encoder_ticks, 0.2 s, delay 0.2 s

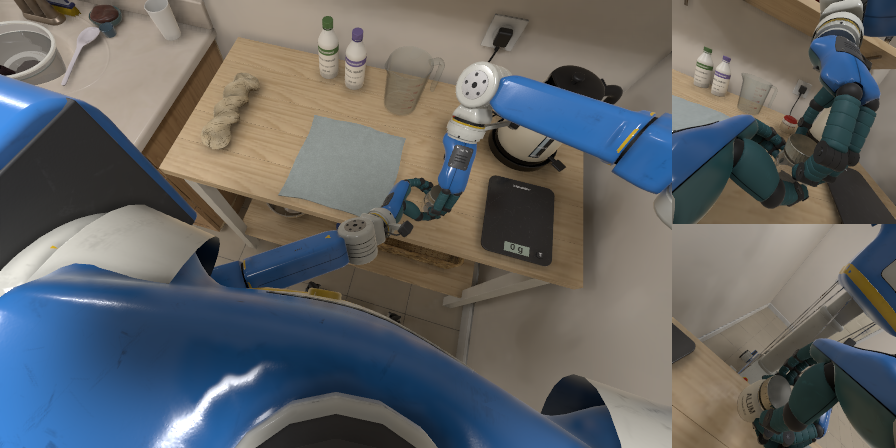R joints 67 34 -82 80 108 -94 -128, 451 -88 142, -2 3 -100, -100 -6 2, 57, tips 15 11 124, 21 82 126, 4 83 125. L joints -4 14 -49 101 -44 -28 130, 455 -82 102, 38 -83 -41, -91 -41 0, 46, tips 16 -13 124, 21 -74 125, 4 -73 125. Torso joints 765. Base. Camera 106 19 710, 34 13 -93, 36 -93 0
2806,2439,1121,2956,3282,983,592,57,15,11,124,21,82,126,4,83,125,2008,2206,1492,3198,1542,1727,3524,46,16,-13,124,21,-74,125,4,-73,125,765,0,0,2048

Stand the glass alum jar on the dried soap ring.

2807,2436,1121,2951,3282,981,590,41,15,18,124,21,73,126,4,74,125,2008,2207,1492,3199,1543,1727,3524,31,19,-57,110,20,-46,116,5,-58,120,766,0,0,2048
